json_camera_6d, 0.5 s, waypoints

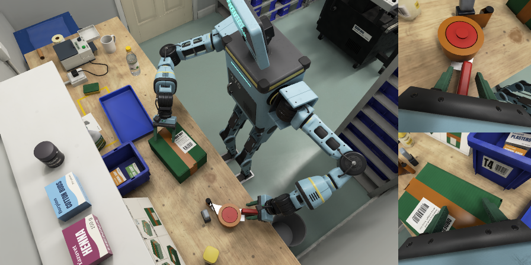R -177 34 1439, -6 93 36, -99 -10 8, 80. L 237 375 1336, -61 34 71, 7 -87 48, 52. Base. Camera 1398, -2 -49 -87
{"right": {"position": [-0.177, 0.034, 1.439], "rotation": [-0.112, 0.355, -0.928, -0.992, -0.099, 0.082], "gripper": 0.080}, "left": {"position": [0.237, 0.375, 1.336], "rotation": [-0.786, -0.349, -0.510, 0.074, -0.873, 0.483], "gripper": 0.052}, "base": [0.000, 0.000, 0.000]}

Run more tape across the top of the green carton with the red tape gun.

{"right": {"position": [-0.174, 0.037, 1.459], "rotation": [-0.112, 0.353, -0.929, -0.992, -0.100, 0.081], "gripper": 0.080}, "left": {"position": [0.237, 0.385, 1.354], "rotation": [-0.786, -0.349, -0.510, 0.072, -0.872, 0.485], "gripper": 0.052}, "base": [0.000, 0.000, 0.000]}
